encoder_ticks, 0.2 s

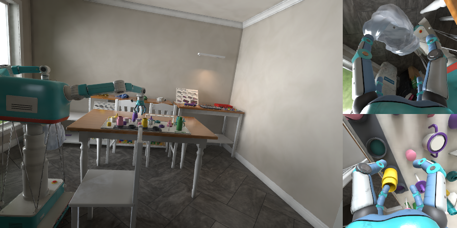R joints 66 104 -81 62 113 -78 34, 355 -744 153, 6 -3 -100, 46 -88 5, 74, tips 0 -44 123, 44 0 123, 0 43 123, -44 0 123. L joints 98 52 -65 110 -73 98 -9, 397 135 247, 0 0 -100, 0 -100 0, 126, tips 0 73 123, 73 0 123, 0 -73 123, -73 0 123. Torso joints 357. Base. Camera -1403 -840 509, 98 -12 -19, -10 -99 12
2802,3228,1131,2754,3331,1165,2438,74,0,-44,123,44,0,123,0,43,123,-44,0,123,3166,2642,1313,3301,1223,3161,1948,126,0,73,123,73,0,123,0,-73,123,-73,0,123,357,0,0,2048

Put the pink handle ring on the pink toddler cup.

2827,3178,1154,2793,3288,1142,2474,75,0,-45,123,44,0,123,0,44,123,-44,0,123,3166,2642,1314,3301,1223,3161,1948,126,0,73,123,73,0,123,0,-73,123,-73,0,123,357,0,0,2048
